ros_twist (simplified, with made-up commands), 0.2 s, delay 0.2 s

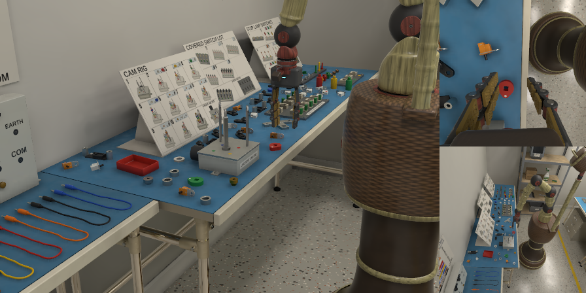R 386 14 86, 0 0 -100, -100 2 0, 52. Base. Camera -136 1559 615, 41 -84 -35, -90 -43 -2

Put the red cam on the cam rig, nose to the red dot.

twist: {linear: {x: -0.016, y: 0.000, z: 0.008}, angular: {x: 0.00, y: -0.02, z: 0.00}}
gripper: {position: 0.052}
cmd_vel: {linear: {x: 0.000, y: 0.000}, angular: {z: 0.00}}
